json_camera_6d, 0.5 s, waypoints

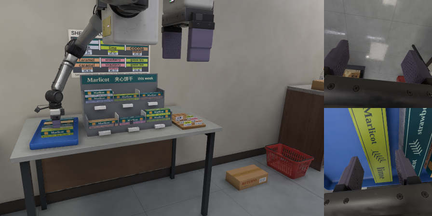R -641 99 1349, -3 97 25, -36 -25 90, 58. L 40 -101 409, -3 97 25, -38 -24 89, 94. Base. Camera 529, 3 -97 -25
{"right": {"position": [-0.641, 0.099, 1.349], "rotation": [-0.933, 0.065, -0.353, -0.358, -0.245, 0.901], "gripper": 0.058}, "left": {"position": [0.040, -0.101, 0.409], "rotation": [-0.924, 0.071, -0.375, -0.380, -0.245, 0.892], "gripper": 0.094}, "base": [0.000, 0.000, 0.000]}

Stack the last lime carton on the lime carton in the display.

{"right": {"position": [-0.641, 0.128, 1.357], "rotation": [-0.933, 0.064, -0.353, -0.358, -0.245, 0.901], "gripper": 0.058}, "left": {"position": [0.040, -0.101, 0.409], "rotation": [-0.924, 0.071, -0.375, -0.380, -0.245, 0.892], "gripper": 0.094}, "base": [0.000, 0.000, 0.000]}
